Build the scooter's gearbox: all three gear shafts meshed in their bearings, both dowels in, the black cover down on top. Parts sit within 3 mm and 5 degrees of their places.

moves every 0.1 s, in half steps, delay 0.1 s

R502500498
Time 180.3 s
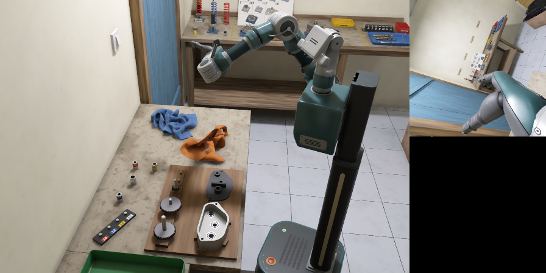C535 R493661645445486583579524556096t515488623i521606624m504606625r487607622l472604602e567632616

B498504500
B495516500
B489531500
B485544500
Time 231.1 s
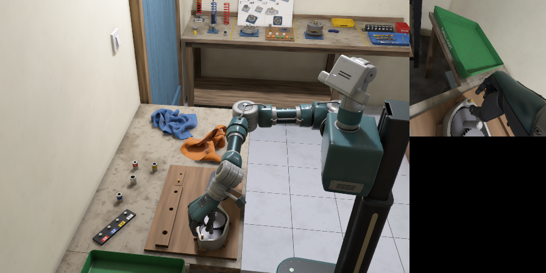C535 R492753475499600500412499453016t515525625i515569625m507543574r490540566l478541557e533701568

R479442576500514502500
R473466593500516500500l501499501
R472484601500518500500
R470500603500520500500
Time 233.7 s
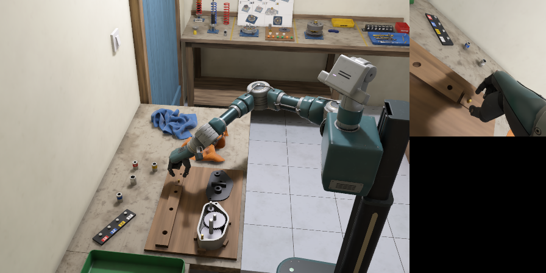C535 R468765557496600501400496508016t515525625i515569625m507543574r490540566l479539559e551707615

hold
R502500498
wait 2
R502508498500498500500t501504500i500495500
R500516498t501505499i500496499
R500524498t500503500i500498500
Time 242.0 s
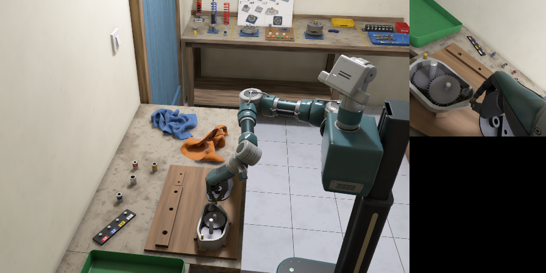C535 R504757516498600492400498506000t515535624i516555625m506544566r490542559l478541554e542707601

R500508496
R500506498
R502504500
hold
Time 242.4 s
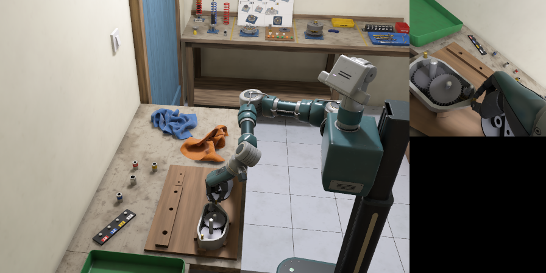C535 R504759516498600491400499506000t515535624i516554625m506544566r490542559l478541554e542708601

hold
Rm500500501
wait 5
R502502498
hold
hold
Rt501502500i501496499
hold
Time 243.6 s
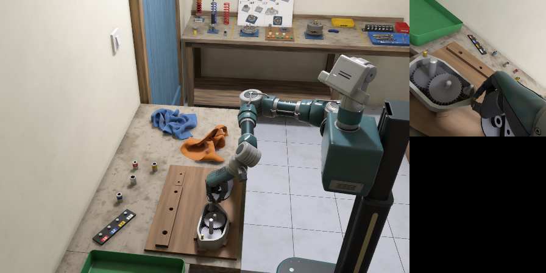C535 R504759516498600492400499506000t515536624i516554625m506544567r490542559l478541554e542708601

Rt500501500i500498499
R500502496t500500499i499500500
Rt500499500i500501500
Rt500498500i500502500
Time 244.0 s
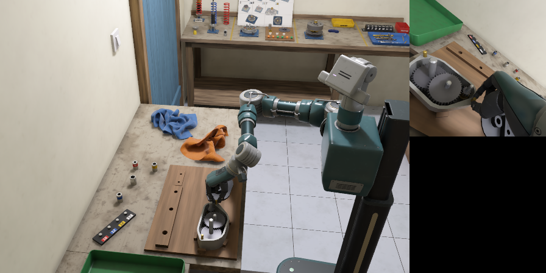C535 R504760516498600492400499506000t515535624i516555625m506544567r490542559l478541554e542708601

R502500498t500498500i500503500
Rt500498500
Ri499504500m500500502r500500502l500500501
R500498498i499504500r500499504l500500502
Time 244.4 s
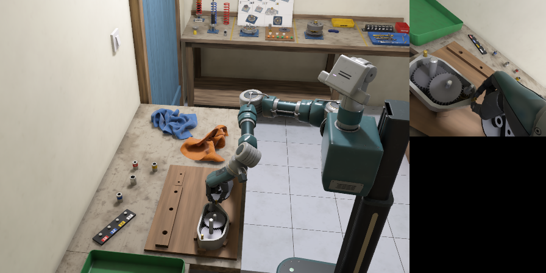C535 R504760516498600492400499506003t514533624i516557625m506544567r490542559l478541554e542709601

R500486498502498502500t501499501i499504501m500501503r500499504
R502474498501496506500m500500502r500498503l500500502
R504472498498488514500m500500502r500499503
R506480499498480520500t500499500i500501500m500500502r500500502l500500502
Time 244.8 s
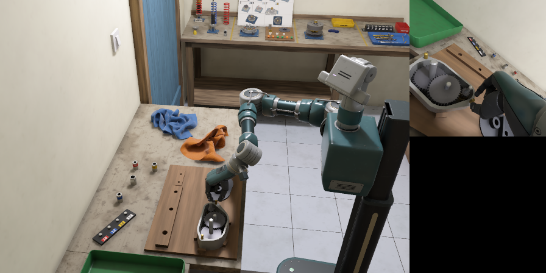C535 R504757516496600492400496504007t515531625i515562626m507544571r490540564l478541556e542707601

R506488501497476524500m500500502r500500502
R506490499497474526500r500500501l501498503
R508490499497476526500m500500501l501498502
R508490501497478524500m500499501
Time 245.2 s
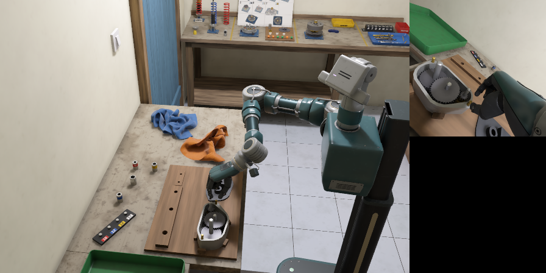C535 R505754516483598488402482490008t515531625i515563626m507544573r490540566l478540558e545707607

R506490501498482518500
R504494498499488512500m500499501
R502496496499494508500
hold
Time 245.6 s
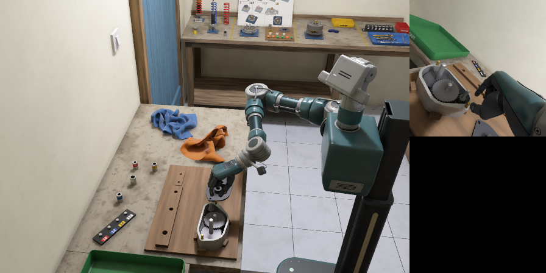C535 R505752516471594484408468478007t515531625i515563626m507543574r490540566l479539560e549708612

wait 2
Rt504502500i500503500m499500501
Rt528514496i499522501m499501514r500499505l500500501
Rt546532484i500553492m497530546r498509535l500500514
Rt543547469i508567477m497582543r494552553l493522540
